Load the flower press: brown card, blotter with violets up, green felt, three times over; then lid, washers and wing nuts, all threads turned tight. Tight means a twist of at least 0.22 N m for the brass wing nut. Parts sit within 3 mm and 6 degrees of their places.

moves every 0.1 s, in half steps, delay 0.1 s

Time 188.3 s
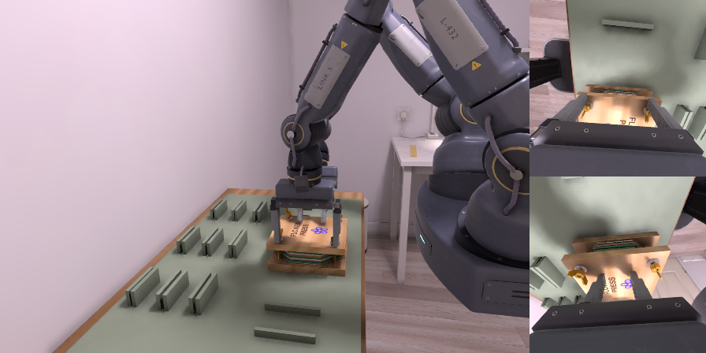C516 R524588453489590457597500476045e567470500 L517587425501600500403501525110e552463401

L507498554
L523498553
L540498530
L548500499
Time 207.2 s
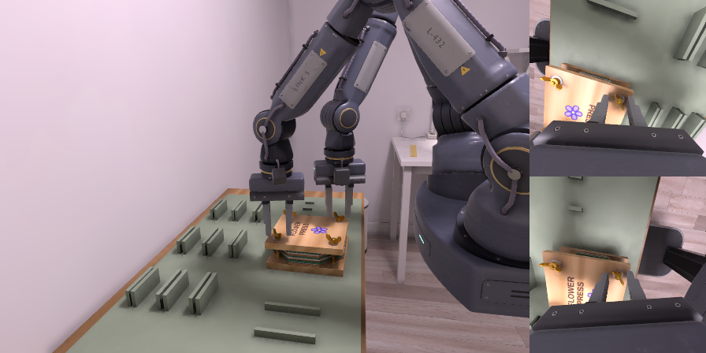C516 R540584456500600500600500498033e576458468 L504585434500600501400500505032e549467408

R457484528500478500500 L546484469500478500500
R424486536500462500500e468518532 L584488461500462500500e558462491
R396492534500442500500 L612492466500442500500e576462502
R385498524500428502500 L619498475500432498500
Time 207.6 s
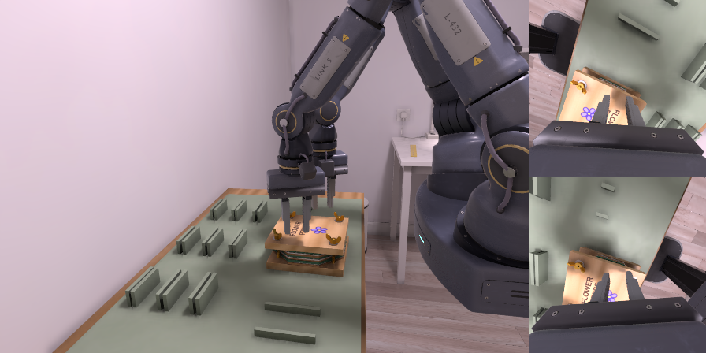C516 R529581462500600500598500518029e575459474 L516581427500600501401500485028e557461405

R408504509500432502500 L592502491500436498500
R444506497500444502500 L556504503498448500500
R475504491500464502500 L524504507498470500500
R492502492500482500500 L510502505500486500500
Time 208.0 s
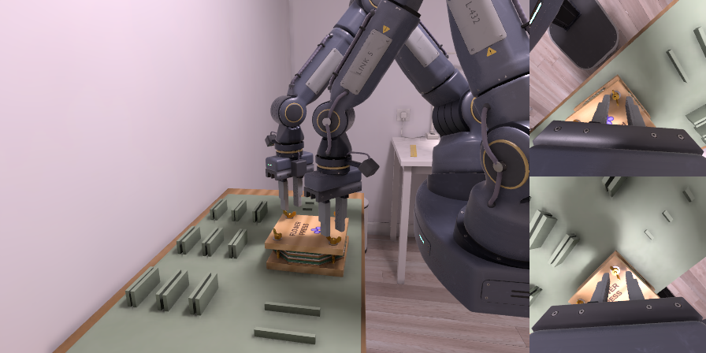C516 R512582464500600500581500559029e565466480 L532582426499600500416500446028e570457407

L502500502
hold
R504498500
hold
